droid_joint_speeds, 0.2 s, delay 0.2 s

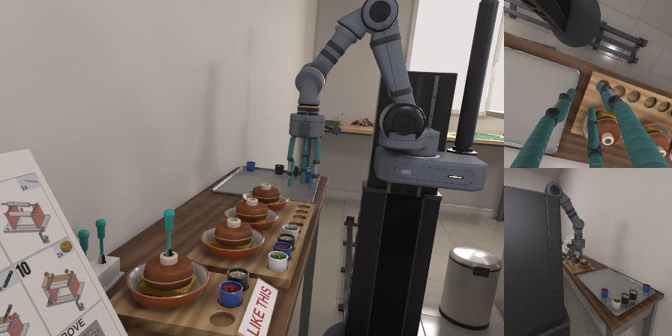R joints 23 65 12 134 -8 39 -72, 219 -316 81, 2 0 -100, 46 89 1, 54. Torso joints 748. Base. Camera 1304 -192 359, -94 -24 -22, -26 96 5

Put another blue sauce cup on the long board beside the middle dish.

[0.55, 0.28, -0.04, 0.06, 0.00, -0.02, -0.82, 0.58, 0.000, 0.000, 0.000, 0.00]
